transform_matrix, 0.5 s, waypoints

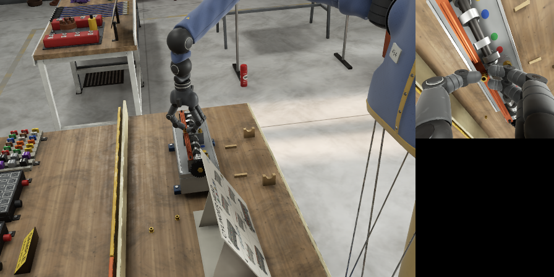R 740 -450 177, 0 -1 -100, -85 53 -1, 11, tips 0 -18 159, 15 16 160, -15 17 160. Base. Camera 873 1090 1081, -12 -84 -52, -98 17 -5
matrix: -0.530 -0.848 0.002 0.740 -0.848 0.530 -0.007 -0.450 0.005 -0.005 -1.000 0.177; gripper: 0.011; thumb: 0.000 -0.018 0.159; index: 0.015 0.016 0.160; middle: -0.015 0.017 0.160
base: 0.000 0.000 0.000

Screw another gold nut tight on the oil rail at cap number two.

matrix: 0.388 -0.922 0.004 0.748 -0.922 -0.388 -0.003 -0.452 0.005 -0.003 -1.000 0.177; gripper: 0.012; index: 0.015 0.015 0.160
